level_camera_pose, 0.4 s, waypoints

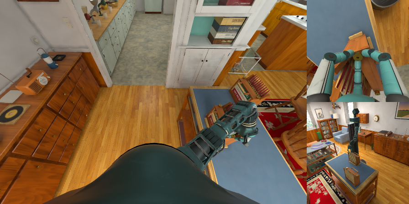R 497 662 225, 6 100 0, -57 3 82, 24, tips 0 -20 152, 18 10 152, -17 10 153. Base. Camera 1726, 0 81 59, 100 0 0
R624666306506600500443503582024t500500500i500500500m500500500 B500500500

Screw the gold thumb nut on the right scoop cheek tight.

R624665306506600500401506514028t500499500i502501500m497501500
